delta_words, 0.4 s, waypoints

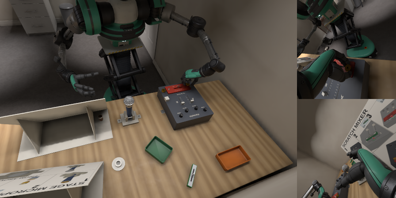R -222 531 551, 99 -16 2, 2 0 -100, 96, tips 15 -12 123, 21 106 124, 4 106 125, -13 107 122, -28 104 102. L 296 642 692, -1 100 -1, 85 0 -53, 20, tips 15 -29 124, 24 -64 126, 6 -63 126, -10 -40 66, -21 -39 60. Base. Camera 744, 6 76 65, 100 -8 0

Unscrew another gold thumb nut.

R right 0 L right 2 ccw 17 close 18t502483495i499510497m499509495r500500495l501499495 B500500500
